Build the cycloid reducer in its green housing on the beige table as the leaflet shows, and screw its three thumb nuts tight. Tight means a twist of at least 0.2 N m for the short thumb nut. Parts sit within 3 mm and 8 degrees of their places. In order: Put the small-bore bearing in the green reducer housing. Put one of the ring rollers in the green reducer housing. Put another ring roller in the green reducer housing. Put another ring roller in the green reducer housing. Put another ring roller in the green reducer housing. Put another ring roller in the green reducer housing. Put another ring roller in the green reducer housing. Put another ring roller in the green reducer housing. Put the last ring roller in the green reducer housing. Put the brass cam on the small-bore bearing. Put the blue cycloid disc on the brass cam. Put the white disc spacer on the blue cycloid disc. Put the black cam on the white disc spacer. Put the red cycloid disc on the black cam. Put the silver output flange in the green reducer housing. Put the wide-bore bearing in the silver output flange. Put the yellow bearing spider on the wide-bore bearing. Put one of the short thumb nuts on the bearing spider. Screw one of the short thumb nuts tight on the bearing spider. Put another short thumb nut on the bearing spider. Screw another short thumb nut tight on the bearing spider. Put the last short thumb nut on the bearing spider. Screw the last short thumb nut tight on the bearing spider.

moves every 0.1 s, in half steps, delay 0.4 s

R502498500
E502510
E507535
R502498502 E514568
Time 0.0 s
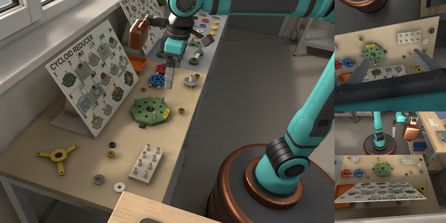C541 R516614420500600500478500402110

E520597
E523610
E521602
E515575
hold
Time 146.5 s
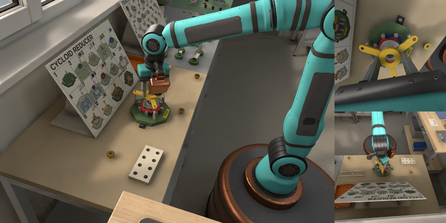C541 R501664461500600500596500529051

hold
hold
R502498501
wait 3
R502500499
R502502499
R502506499
R502508501
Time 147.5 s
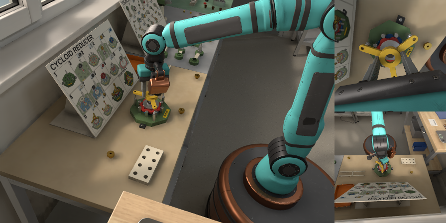C541 R501664461500600500596500529051

R502510501
R502512501
R502512501
R502512501
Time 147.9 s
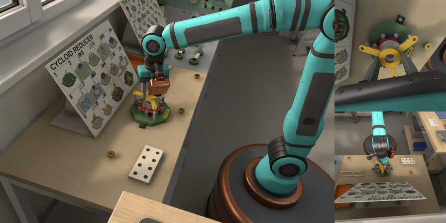C541 R501665461500600500596500529051

R502512501
R502512499
R502512499
R502512501
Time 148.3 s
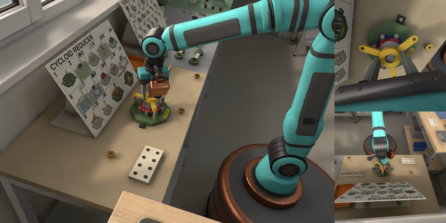C541 R501667461500600500596500529051

R502512501
R500508500
hold
hold
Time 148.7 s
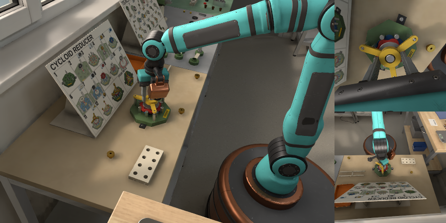C541 R501670461500600500596500529051

R502498501
hold
hold
R502498501500502500510
R502498501500502500509
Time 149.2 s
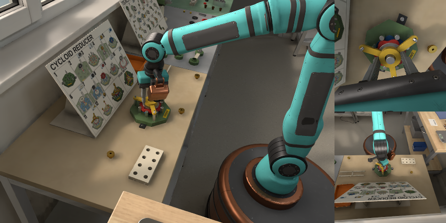C541 R501671461500600500596500529051

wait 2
R504488501
R505468504
R519452520
R538450549
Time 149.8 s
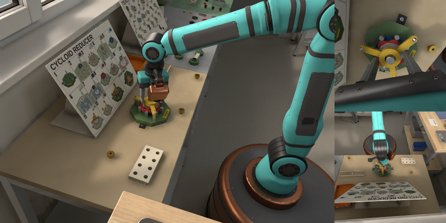C541 R501671461500600500596500528060

R559462576500500500480
R574478597
R581492607
R586502613
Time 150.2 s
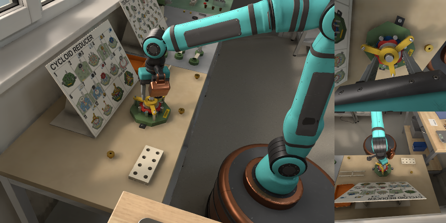C541 R503667463500600500596500528060

R588510613
R588516613
R586520613502500499500
R586524613
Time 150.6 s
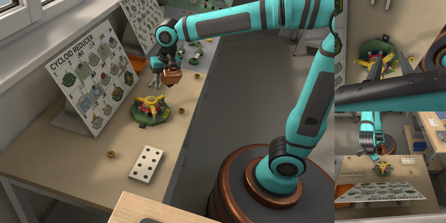C541 R512663476499600499596501528040

R586526613
R586530613
R586530611
R584532610
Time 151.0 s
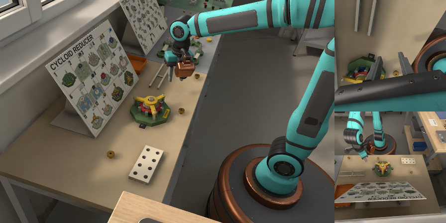C541 R527666496499600499596501528040

R581534605
R576534597
R564532581
R550528565
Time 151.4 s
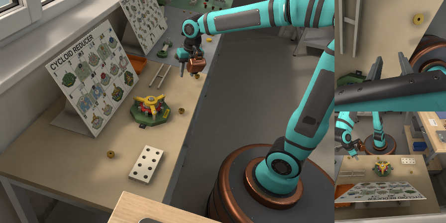C541 R541671514499600499596501528040

R535520544
hold
hold
hold
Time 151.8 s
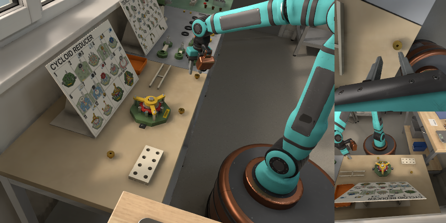C541 R552676529499600499596501528040

hold
R502512499
R502526499
R502532499
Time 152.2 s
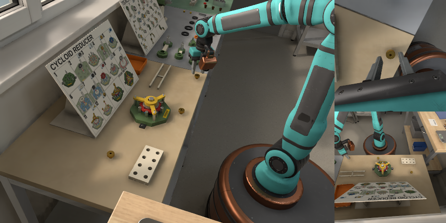C541 R555679534500600500596500528040

R502528499
R501516498
R501508498
hold
R501498498500500500460
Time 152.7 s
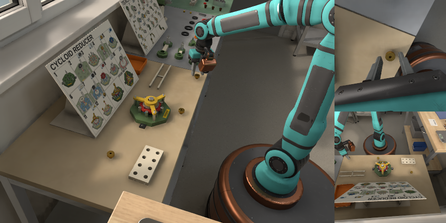C541 R556681534500600500596500528040

hold
hold
hold
hold
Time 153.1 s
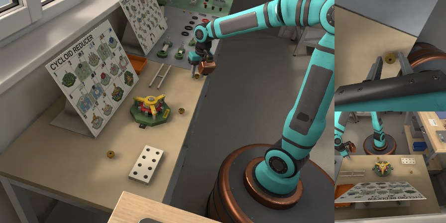C541 R556684534500600500596500528040

hold
R491484489
R478472477500498500500
R454460451500492500500
R431458430500486500500
R412460412500478500500
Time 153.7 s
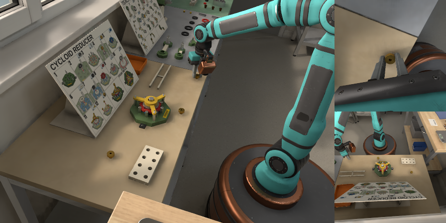C541 R556684534500600500596500528024

R402462402500470500500
R396464399499462502500
R396466395499456502500
R397470396499452502500
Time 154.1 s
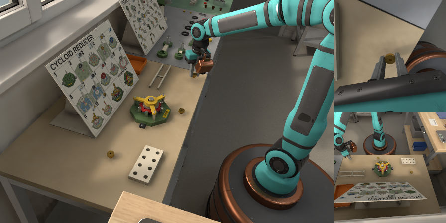C541 R549680528500600500595500531024

R397470397499448502500
R399474399497448501500
R399474399497448500500
R395476398499448502500
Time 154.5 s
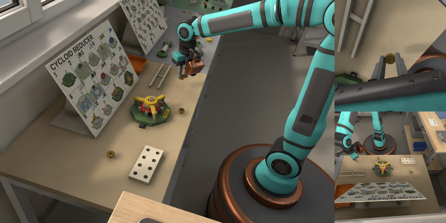C541 R533674513501600501587499548024

R394476396499450501500
R394478396498456501500
R395480396498462501500
R401482402498470501500
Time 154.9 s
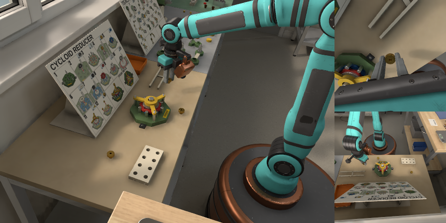C541 R517670496501600500570499571024

R412486412498478501500
R430494431
R449500449500494500500
R470500470
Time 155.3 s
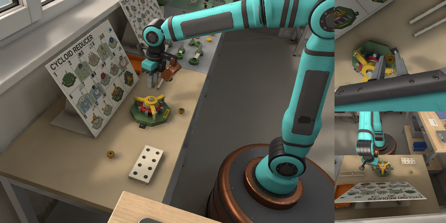C541 R500667480500600500550499586024

hold
hold
hold
hold
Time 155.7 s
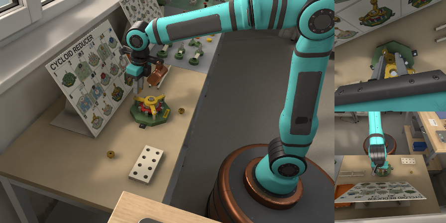C541 R487665468500600500542500591024

R500498500
R500500500
R500502500
R502504499
R502506499
R502508499
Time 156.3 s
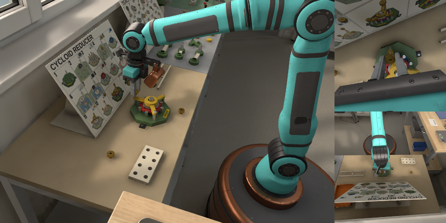C541 R485666466501600500541499591024

R502508499
R502508499
R502506499
R502504499499500503500
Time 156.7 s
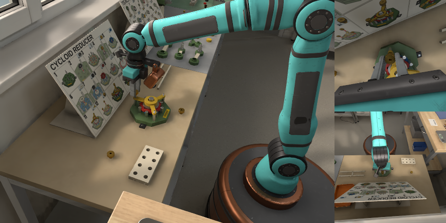C541 R485667466501600500541499591024

hold
hold
hold
R502502499500544500500
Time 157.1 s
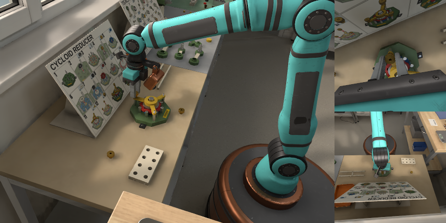C541 R485668466501600500541499591024

R502502499500590500500
R502504499500628500500
R502504499498642501500
R501504499499646501500
